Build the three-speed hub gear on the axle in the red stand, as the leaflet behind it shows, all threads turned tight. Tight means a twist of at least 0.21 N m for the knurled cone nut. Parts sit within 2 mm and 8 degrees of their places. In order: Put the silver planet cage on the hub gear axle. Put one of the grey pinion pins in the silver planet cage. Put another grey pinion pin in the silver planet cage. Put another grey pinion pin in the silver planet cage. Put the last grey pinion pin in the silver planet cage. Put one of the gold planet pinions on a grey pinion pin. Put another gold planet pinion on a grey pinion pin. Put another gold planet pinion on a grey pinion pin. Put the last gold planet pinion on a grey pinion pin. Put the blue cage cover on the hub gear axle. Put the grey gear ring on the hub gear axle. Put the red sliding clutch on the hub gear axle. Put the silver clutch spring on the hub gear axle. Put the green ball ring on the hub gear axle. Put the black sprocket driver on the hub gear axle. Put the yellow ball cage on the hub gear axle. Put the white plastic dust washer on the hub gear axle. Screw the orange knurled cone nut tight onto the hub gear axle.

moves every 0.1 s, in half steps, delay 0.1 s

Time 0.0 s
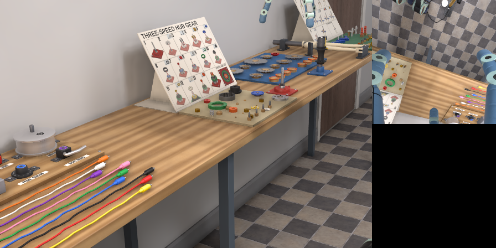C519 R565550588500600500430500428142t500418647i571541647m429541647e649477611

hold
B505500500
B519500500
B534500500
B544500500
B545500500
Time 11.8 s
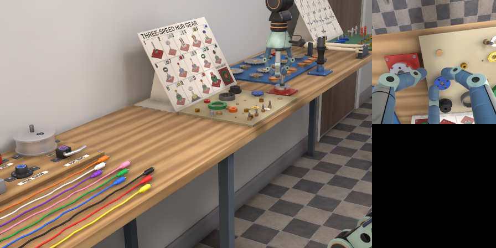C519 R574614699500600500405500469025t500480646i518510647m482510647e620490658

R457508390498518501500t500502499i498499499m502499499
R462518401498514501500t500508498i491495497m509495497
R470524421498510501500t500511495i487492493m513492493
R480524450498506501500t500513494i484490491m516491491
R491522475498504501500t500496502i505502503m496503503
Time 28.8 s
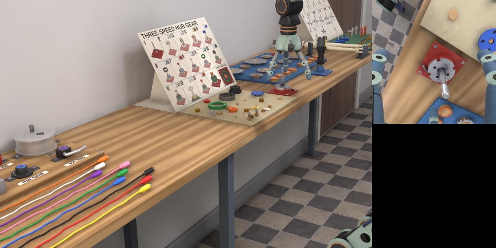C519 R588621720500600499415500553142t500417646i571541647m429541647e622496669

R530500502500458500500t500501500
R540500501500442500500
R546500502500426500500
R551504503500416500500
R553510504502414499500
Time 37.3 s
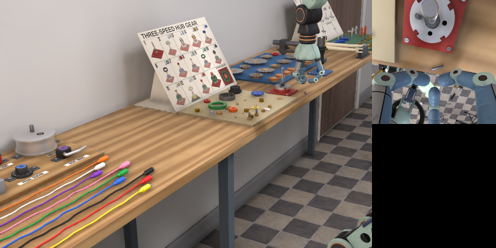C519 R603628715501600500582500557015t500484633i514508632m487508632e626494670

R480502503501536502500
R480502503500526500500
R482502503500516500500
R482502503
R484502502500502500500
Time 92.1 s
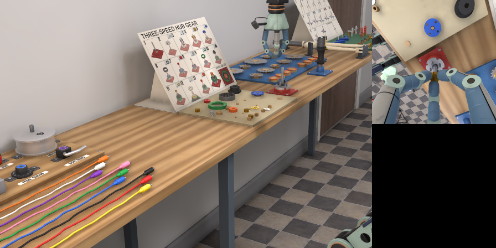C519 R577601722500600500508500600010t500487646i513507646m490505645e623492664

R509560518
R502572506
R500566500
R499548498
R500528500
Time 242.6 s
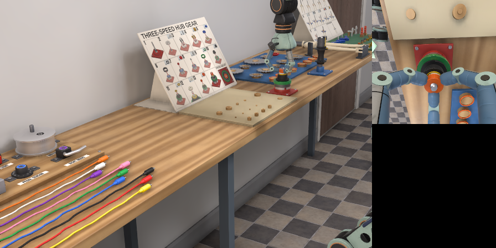C519 R583619723500600500471501596022t500481632i516509632m484509632e620497670

R498498499500616500500
R498498499500618500500
R500498500500616500500
R500498500500616500500
R498498501500618500500
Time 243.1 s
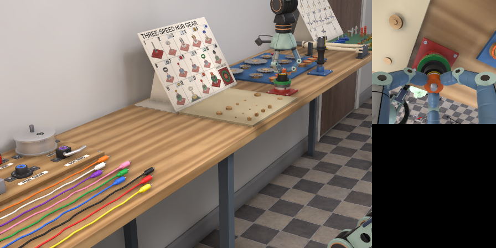C519 R583619723500600499573500569022t500481632i516509632m483509632e620498670

R498498501502618499500
R498498501502616499500
R498498501500618500500
R498498501500612500500
R498498501500590500500
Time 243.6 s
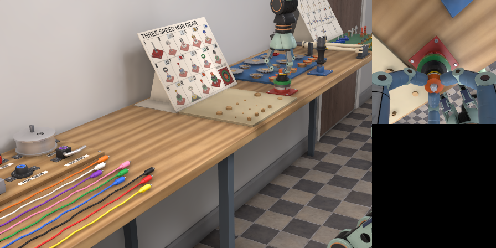C519 R583619723500600499594500465022t500481632i516510632m483509632e620498670

R498498501500562500500
R498498501500530500500
hold
R498498501500502500500
R498498501500500500500
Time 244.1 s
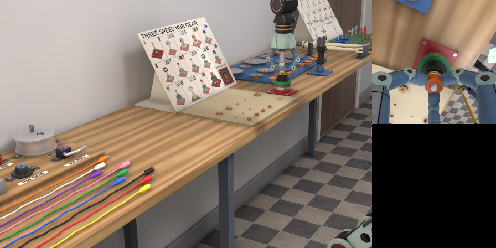C519 R583619723500600499573499432022t500481632i516510632m484509632e620498670

Rt500507496i489494493m510494493
Rt500502499i496498498m504498498
R498498501500492500500t500499500i501500500m499500500
R500498500500464500500t500497500i503501500m497502500
R500500500500432500500t500497500
R500500500500406500500
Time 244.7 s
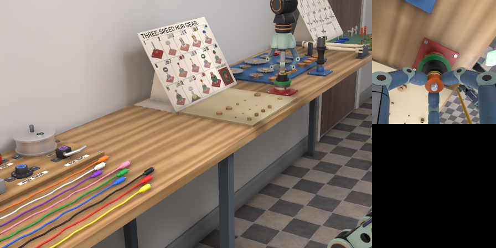C519 R583619723500600499581500441026t500479632i518511633m482510633e620497670

R500500500500390500500
R500500500500386500500i501501500
R500500500500384500500m499500500
R500500500500382500500
R500500500500382500500t500499501
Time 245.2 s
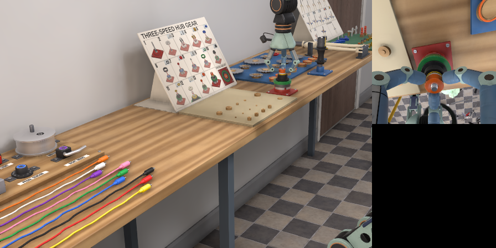C519 R583619723500600500588500547030t500477632i520512633m480511632e620497670

R500500500500384500500
R500500500500384500500
R500500500500382500500m500501500
R500500500498382501500
R500500500498384501500
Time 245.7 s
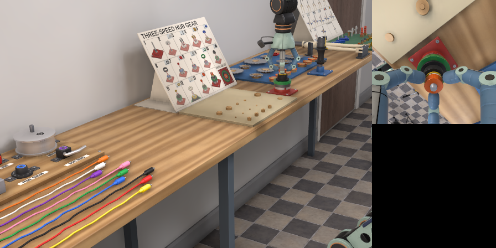C519 R583619723500600500507500600031t500476633i520512633m480511632e620497670

R500500500500382500500
R500500500500384500500
R500500500500382500500
R500502500500384500500
R500500500500382500500
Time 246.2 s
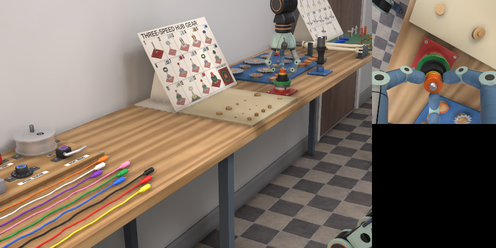C519 R583619723500600499408500540031t500476633i520512633m480512632e620498670

R500500500500384500500
R500500500500384500500
R500500500500384500500
R500500500500384500500
R500500500500382500500
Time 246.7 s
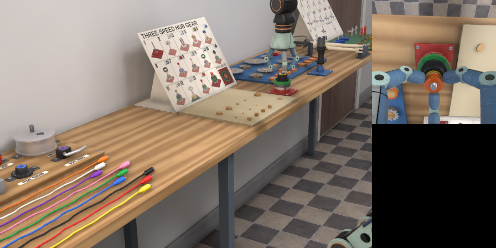C519 R583619723500600499417500445031t500476633i520512633m480512632e620498670

R500500500500382500500
R500500500500382500500
R500500500500386500500t500505500i495497500m504497500
R500500500501410502500
R500500500501438502500t500505500i495497500m504497500
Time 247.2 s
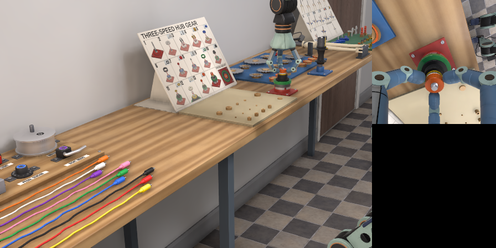C519 R583619723501600499511499401029t500478633i520511633m481512632e620498670

R500500500500470500500t500499500i499499499m501500500
R500500500500498500500t500503497i494496495m506498496
R500500500500534500500t500507495i489493492m511495493
R500500500500568500500
R500498500500594500500m509495494
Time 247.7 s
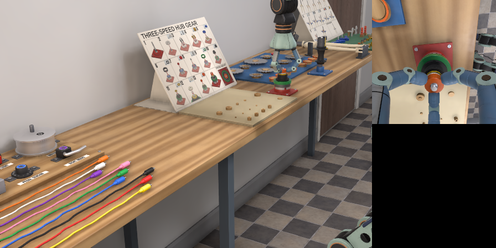C519 R583619723500600499528500404022t500481632i517510633m484510632e620497670

R500498500500610500500i489494493m509494494
R500498500500616500500t500508495i488493492m510494493
R500498500500618500500t500509495i486492491m512493492
R500498500500618500500t500509494i486492490m513493491
R500498500500616500500
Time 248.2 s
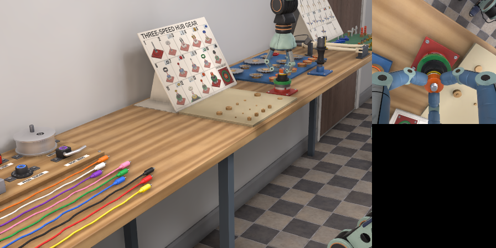C519 R583620723500600500433500426022t500481632i517509632m484509632e620497670

R500498500498616501500
R500498500498616501500
R499498498500618500500
R499498498500618500500
R499498498500616500500
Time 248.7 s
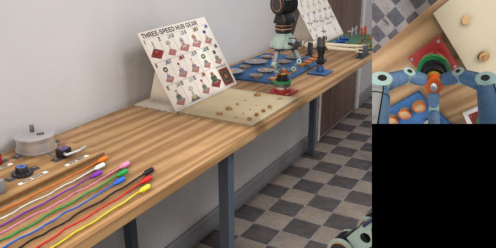C519 R583620723500600500404500527022t500481632i516509632m484509632e620497670

R500498500500616500500
R499498498500616500500
R498498499500616500500
R498498499500618500500
R498498501500618500500
